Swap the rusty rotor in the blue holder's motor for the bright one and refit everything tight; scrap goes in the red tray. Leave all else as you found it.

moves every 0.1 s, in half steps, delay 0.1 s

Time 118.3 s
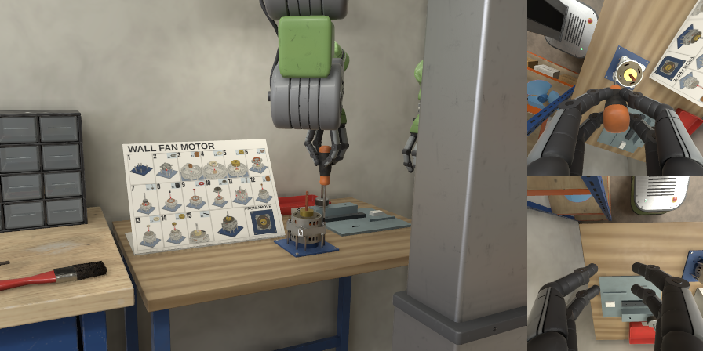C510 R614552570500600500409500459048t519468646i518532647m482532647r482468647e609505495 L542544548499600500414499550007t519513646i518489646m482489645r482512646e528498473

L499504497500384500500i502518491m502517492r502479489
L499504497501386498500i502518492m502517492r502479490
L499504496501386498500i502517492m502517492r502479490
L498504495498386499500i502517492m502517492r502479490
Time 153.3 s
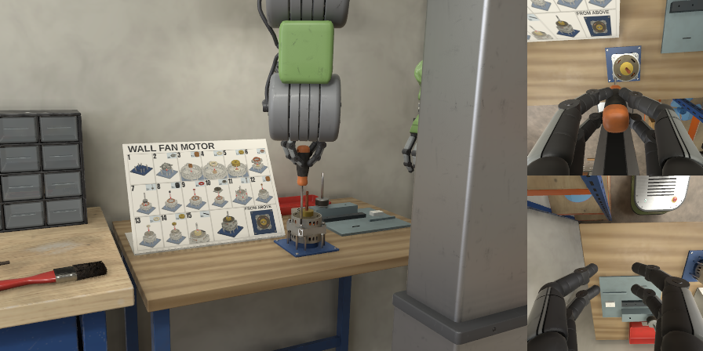C510 R614552571500600500409500459048t519468646i518532647m482532647r482468647e609506495 L527544541500600500595500531007t519512646i518489646m482489646r482512646e521489464

L497504497500446500500i502518492m502517492r502479490
L497504497500456500500i502518492m502517492r502479490
Li502518492m502517492r502479490
Li502518492m502517492r502479490
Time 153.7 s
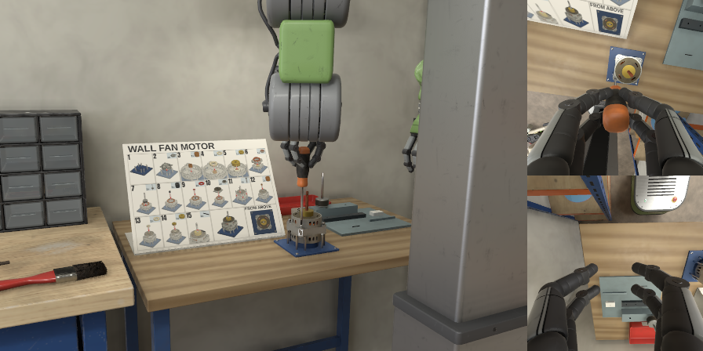C510 R614552570500600500409500459048t519468646i518532647m482532647r482468647e609506495 L527544541500600500584500555007t519512646i518489646m482490646r482512646e521491465

L499504496500498500500i502518492m502517492r502479490
Li502518492m502517492r502479490
L497504497500490500500i502518492m502517492r502479490
L497504497500452500500i502518492m502517492r502479490
L497504497500412500500i502518492m502517492r502479490
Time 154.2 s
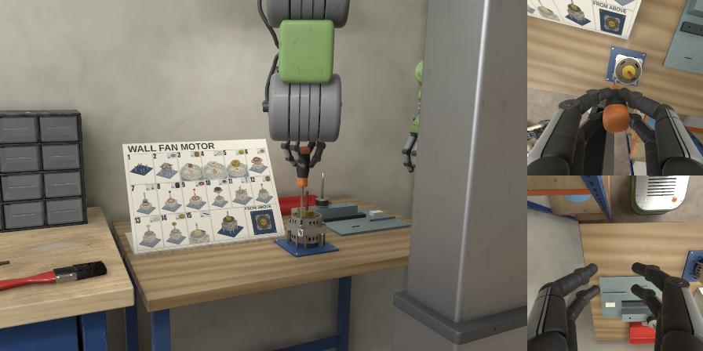C510 R614552570500600500409500459048t519468646i518532647m482532647r482468647e609506495 L527544541500600500580500560007t519512646i518489646m482490646r482512646e521491465

L498504495500392500500i502518492m502517492r502479490
L498504495500386500500i502518492m502517492r502479490
L498504495500384500500i502518492m502517492r502479490
L498504495500384500500i502518492m502517492r502479490
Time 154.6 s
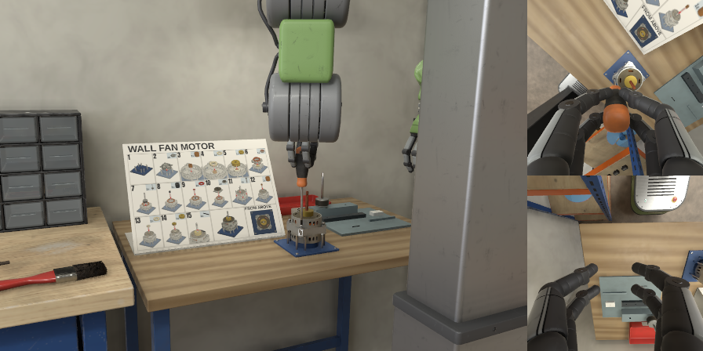C510 R614552570500600500409500459048t519468646i518532647m482532647r482468647e609506495 L527544541500600501514499599007t519512646i518489646m482490646r482512646e521497465

L498504495498386499500i502518492m502517492r502479490
L498504495498386499500i502518492m502517492r502479490
L498504495500386500500i502518492m502517492r502479490
L500504494500386500500i502518492m502517492r502479490
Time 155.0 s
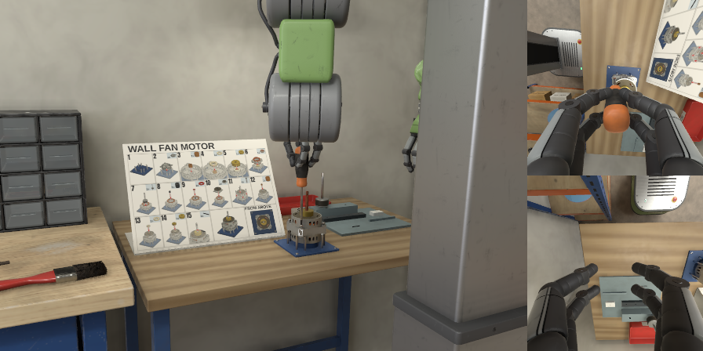C510 R614552570500600500409500459048t519468646i518532647m482532647r482468647e609506495 L527544541500600500436500577007t519512646i518489646m482490646r482512646e521502466

L500504494498386499500i502518492m502517492r502479490e502516507
L499504496498384499500i502518492m502517492r502479490e501506504
L499504496500384500500i502518492m502517492r502479490
L499504496500386500500i502518492m502517492r502479490e501504503
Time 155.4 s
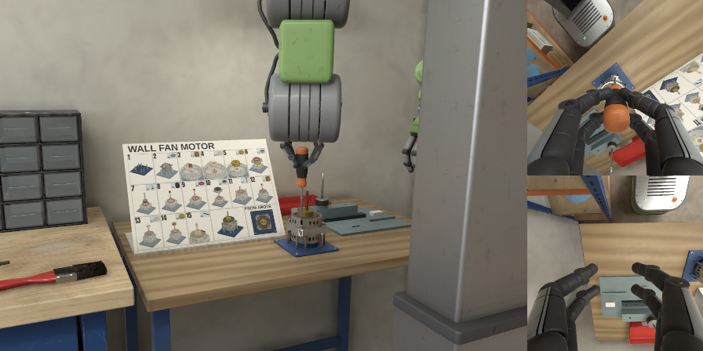C510 R614552570500600500409500459048t519468646i518532647m482532647r482468647e609506495 L527544541500600500400500505007t519512646i518489646m482490646r482512646e521504467

L501504496498386499500i502518492m502517492r502479490e501500504
L501504496498392499500i502518492m502517492r502479490e501498503
L499504496500428500500i502518492m502517492r502479490
L499504496500468500500i502518492m502517492r502479490
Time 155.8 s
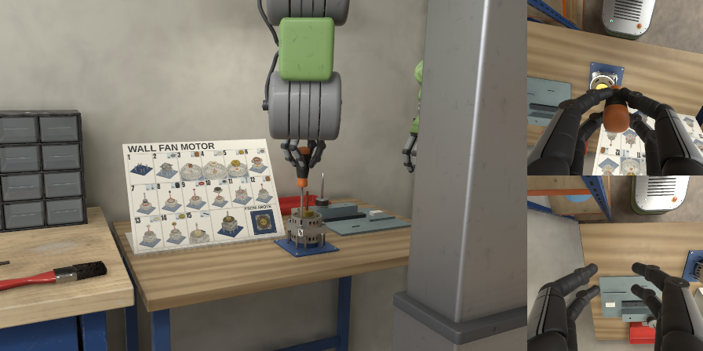C510 R614552570500600500409500459048t519468646i518532647m482532647r482468647e609505495 L527544541500600500425500434007t519512646i518489646m482490646r482512646e521504467

Li502518492m502517492r502479490
Li502518492m502517492r502479490
Li502518492m502517492r502479490
Li502518492m502517492r502479490
L499502497i502518492m502517492r502479490
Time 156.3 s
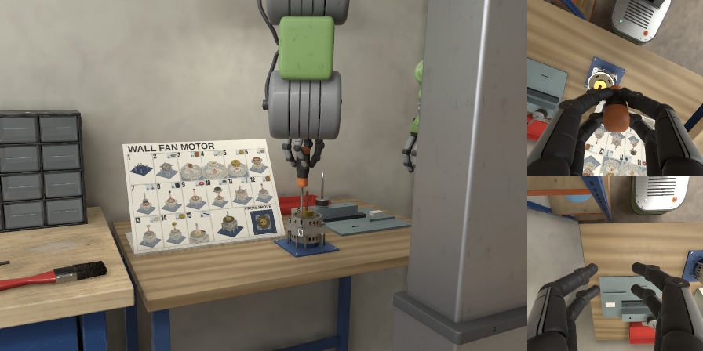C510 R614552570500600500409500459048t519468646i518532647m482532647r482468647e609505495 L527544541500600500430500429007t519512646i518489646m482490646r482512646e521504467

L499494496i502518492m502517492r502479490
L499486496500506500500i502518492m502517492r502479490
L497482497500540500500i502518491m502517492r502479489
L497482497500580500500i502518491m503517492r502479489
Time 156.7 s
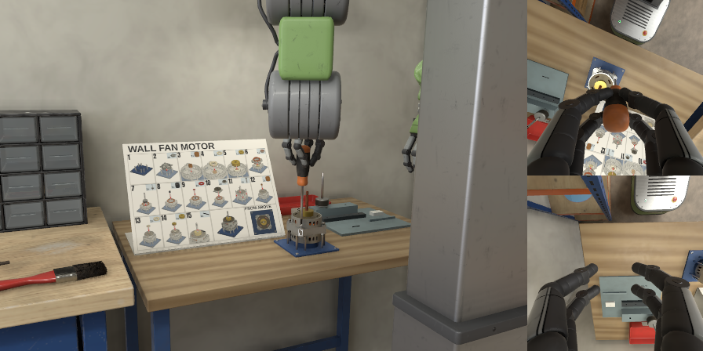C510 R614552571500600500409500459048t519468646i518532647m482532647r482468647e609505495 L527542541500600500422500438007t519512646i518489646m482490646r482512646e521502467

L498480495500600500500i503518491m503517492r502479489
L497478497500604500500i503518492m503517492r502479490
L497482501500604500500i503518492m503517492r502479490
Re499502502 L494486506500602500500i503518492m503517492r502479490e499480508
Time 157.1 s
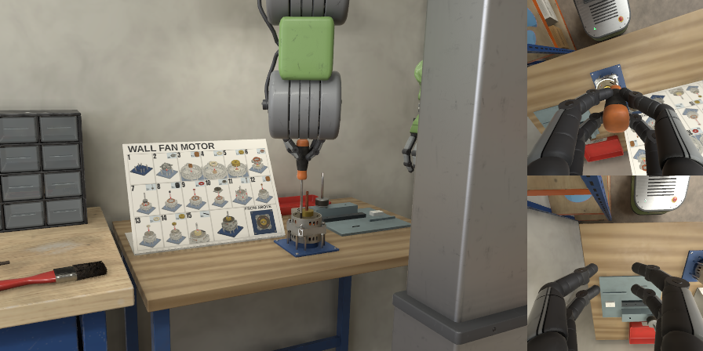C510 R614552570500600500409500459048t519468646i518532647m482532647r482468647e609505495 L527538541500600500400500508007t519512646i518489646m482490646r482512646e521495466

L492492512500602500500i503518491m503517492r503479489
L490498518500604500500t498491496i503518491m503517492r503479490e495492520
L488498521500604500500i503518491m503517492r503479490e496496524
L488498521501604498500i503518492m503517492r503479490e495492526
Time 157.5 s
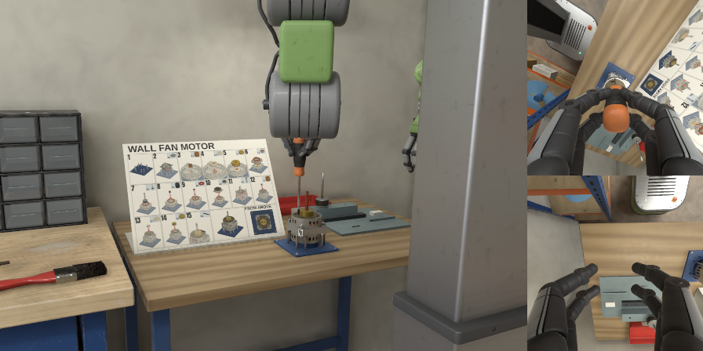C510 R614552571500600500409500459048t519468646i518532647m482532647r482468647e609506495 L525538545500600499434500575008t518513646i518489646m482490646r482512646e520493470

L488496523501604498500i503518492m503517492r503479490e495490526
L487498525502604501500i503518492m503517492r503479490e494492528
L487498525502604501500i503518492m503517492r503479490e496494528
L489498526503604499500i503518492m503517492r503479490e495494526
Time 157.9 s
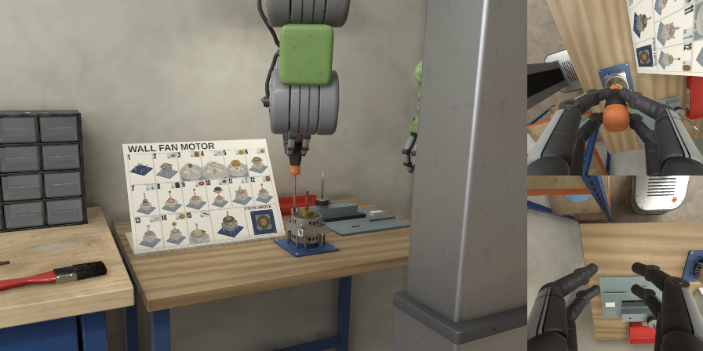C510 R614552571500600500409500459048t519468646i518532647m482532647r482468647e609506495 L522538551500600499505501600008t518513646i518489646m482489646r482512646e519491476

L490498522503602499500i503518492m503517492r503479490e494494523
L491498518500602500500i503518492m503517492r502479490
L492502512500604500500i503518492m503517492r502479490
L495506507503604499500i503518491m503517492r502479490
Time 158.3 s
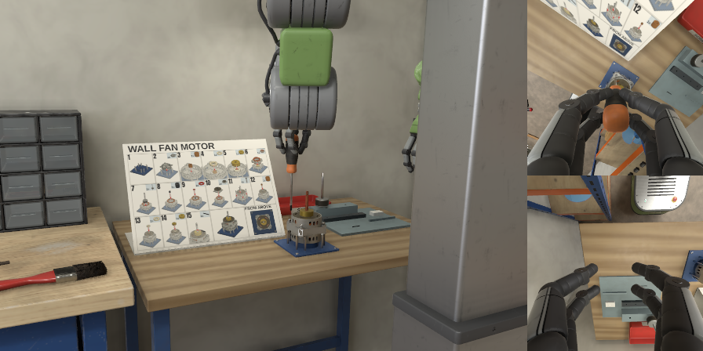C510 R614552571500600500409500459048t519468646i518532647m482532647r482468647e609506495 L520538556500600499573501569008t518513646i518489646m482489646r482512646e519488480

L497510501503604499500i503518491m503517492r502479490
L499514497502604501500i502518491m503517492r502479490
L501514496500604500500i502518492m502517492r502479490
L501510496500596500500i502518492m502517492r502479490
